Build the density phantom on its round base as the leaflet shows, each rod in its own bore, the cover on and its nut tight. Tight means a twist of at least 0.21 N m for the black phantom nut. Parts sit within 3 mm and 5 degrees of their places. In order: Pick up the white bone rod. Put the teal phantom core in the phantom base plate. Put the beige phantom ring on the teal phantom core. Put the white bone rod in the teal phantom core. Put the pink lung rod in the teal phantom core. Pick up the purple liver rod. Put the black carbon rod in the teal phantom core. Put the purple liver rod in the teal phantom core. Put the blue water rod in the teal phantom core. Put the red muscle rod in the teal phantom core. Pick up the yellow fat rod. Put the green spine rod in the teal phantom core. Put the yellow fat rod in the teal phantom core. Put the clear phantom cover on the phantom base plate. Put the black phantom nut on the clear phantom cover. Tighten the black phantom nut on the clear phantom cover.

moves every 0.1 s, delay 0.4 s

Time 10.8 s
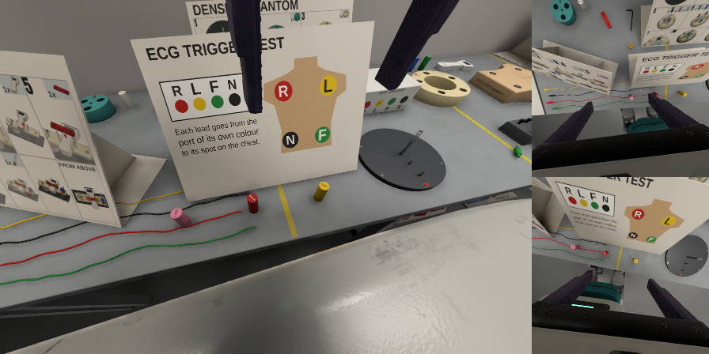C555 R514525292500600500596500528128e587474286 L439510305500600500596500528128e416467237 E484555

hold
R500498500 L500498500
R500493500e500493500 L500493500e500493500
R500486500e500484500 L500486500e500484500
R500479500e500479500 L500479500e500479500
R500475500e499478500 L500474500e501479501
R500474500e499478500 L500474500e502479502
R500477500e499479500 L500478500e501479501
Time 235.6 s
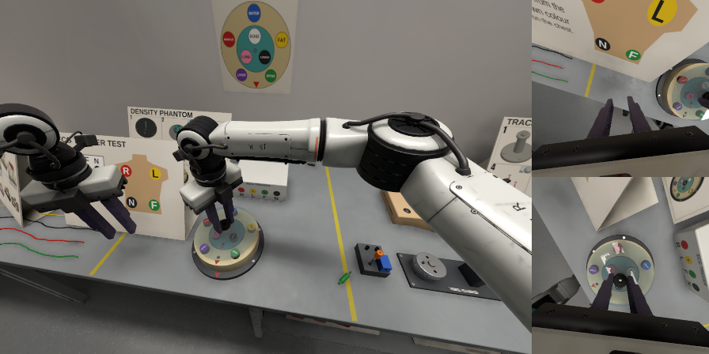C541 R471607322500600500577500563031e543532301 L412597310500600500594500533034e367527251 E500541

R500500500500551500500
R500499500500549500500
R499499500500537500500
R499499500500525500500
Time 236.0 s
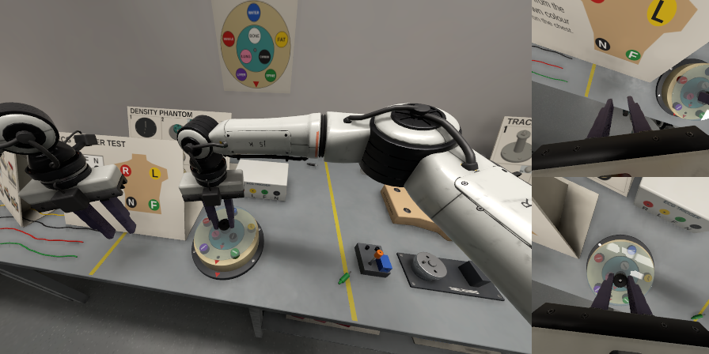C541 R471607322500600500600500491031e543530301 L412597310500600500594500533034e367527251 E500541

R499499500500519500500
R499499500500517500500
R499499500500517500500
R499499500500519500500
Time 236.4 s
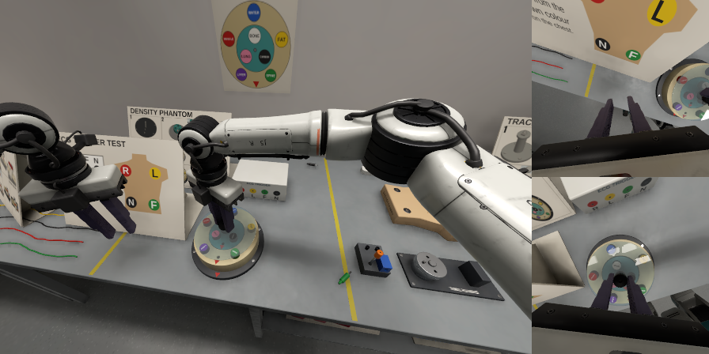C541 R471607322500600500576500434031e543529301 L412597310500600500594500533034e367527251 E500541

R499499500500531500500
R499499500500544500500
R499499500500550500500
R499499500500551500500
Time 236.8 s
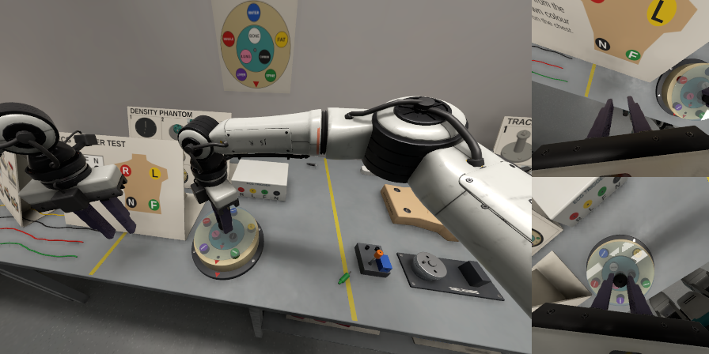C541 R471607322500600500555500417031e543528301 L412597310500600500594500533034e367527251 E500541

R499499501500552500500
R499499501500551500500e496492498
R499499501500544500500
R499499501500536500500
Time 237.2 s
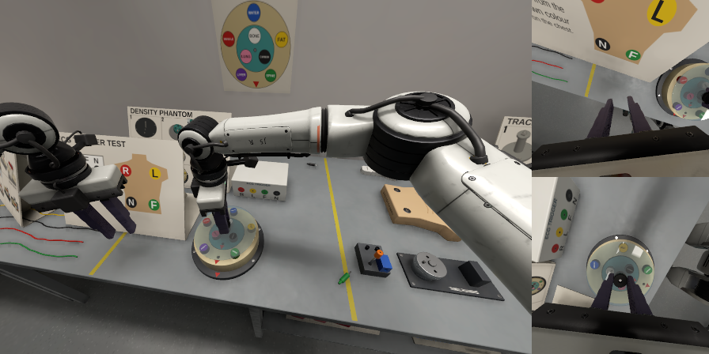C541 R471607321500600500493500400031e542527301 L412597310500600500594500533034e367527251 E500541

R499499501500525500500
R499499501500516500500
R499499501500513500500
R499499501500512500500
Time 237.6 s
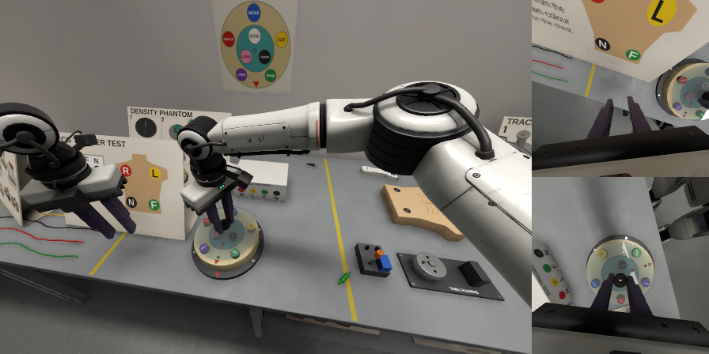C541 R471607321500600500431500428031e541524300 L412597310500600500594500533034e367527251 E500541

R499499501500511500500
R499499501500511500500
R499499501500512500500
R499499501501512500500
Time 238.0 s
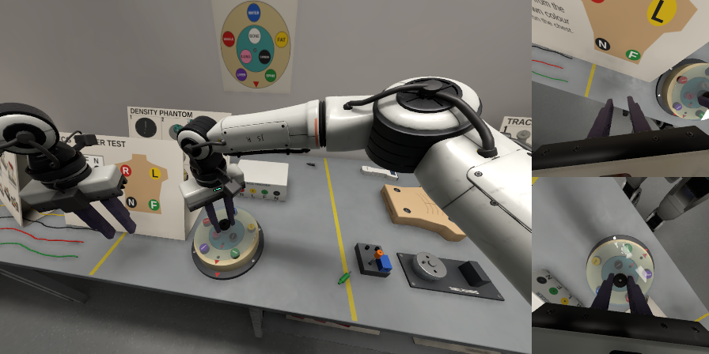C541 R471607321500600499415500448031e541523300 L412597310500600500594500533034e367527251 E500541

R499499501501511500500
R499499501500511500500
R499499501500512500500
R499499501500512500500
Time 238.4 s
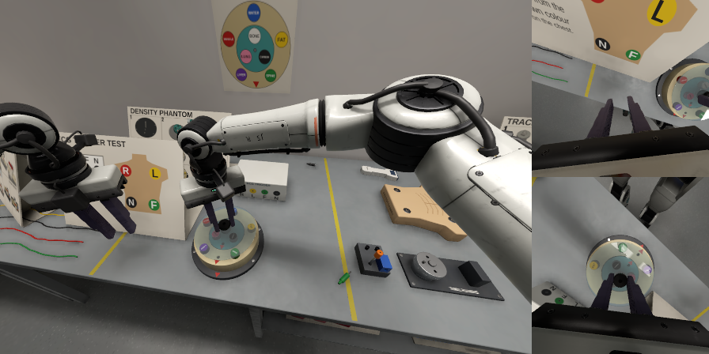C541 R471607321500600499407500463031e541523300 L412597310500600500594500533034e367527251 E500541

R499499501500512500500
R499499501500512500500
R500499501500512500500
R500499501500512500500
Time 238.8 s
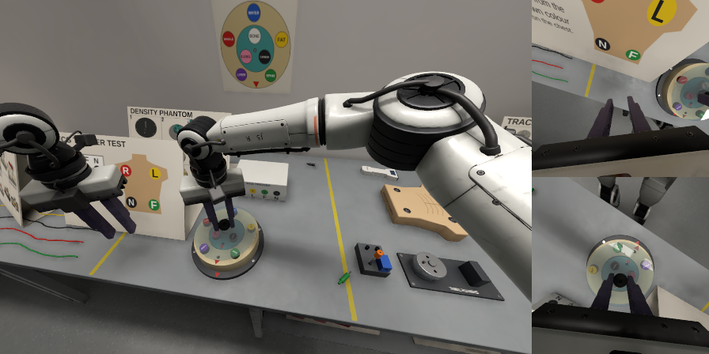C541 R471607321500600499402500479031e541522299 L412597310500600500594500533034e367527251 E500541

R500499501500512500500
R500500500500496500500
hold
hold
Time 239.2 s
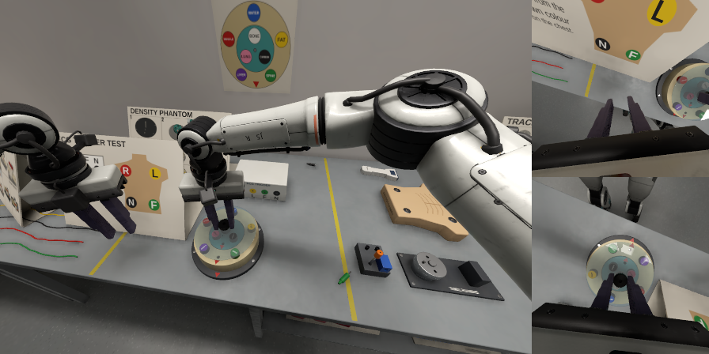C541 R471607321500600499400500496031e541522299 L412597310500600500594500533034e367527251 E500541

hold
hold
R500500499500507500500
R500500499500513500500
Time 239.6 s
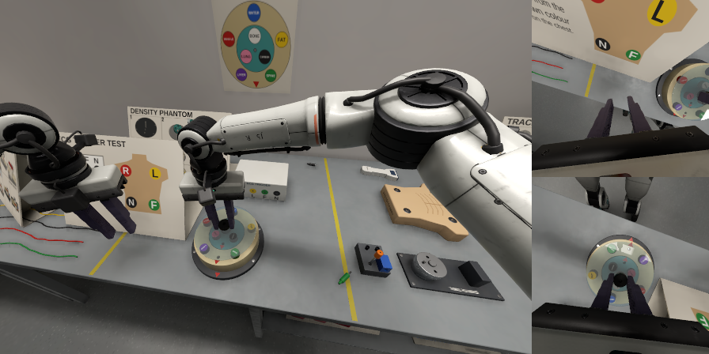C541 R471607321500600499400500495030e541522299 L412597310500600500594500533034e367527251 E500541

R500500499500511500500
hold
hold
R500500499500502500514
hold
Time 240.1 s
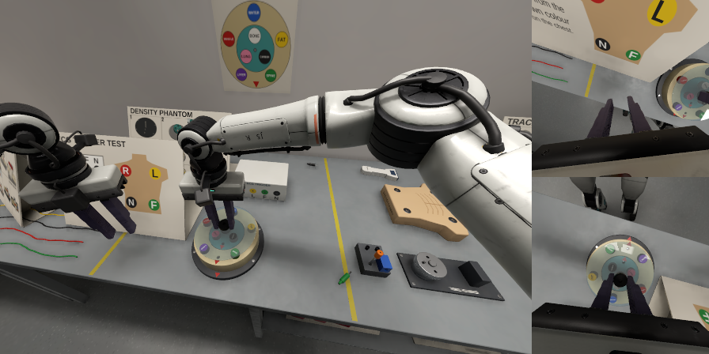C541 R471607321500600500400500505030e541521299 L412597310500600500594500533034e367527251 E500541

hold
hold
hold
hold
R500500501
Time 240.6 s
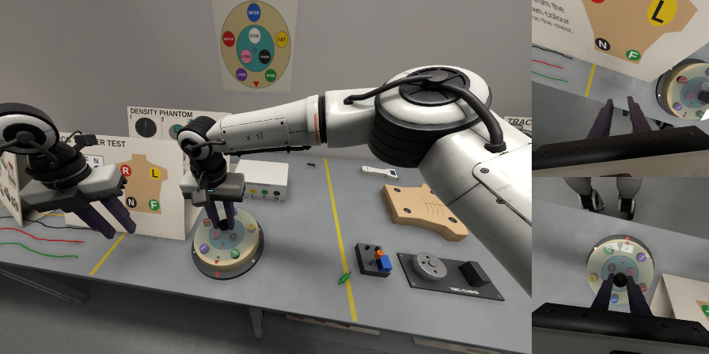C541 R471607321500600500400500507030e541521299 L412597310500600500594500533034e367527251 E500541

hold
hold
hold
R506488498
R514477496
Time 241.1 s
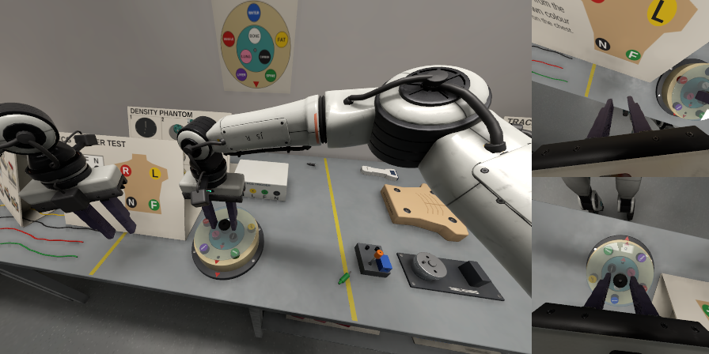C541 R471607321500600500400500508044e541521299 L412597310500600500594500533034e367527251 E500541

R529476492500502500500
R543483486499503500500
R550489484499503500500
R552493484499503499500
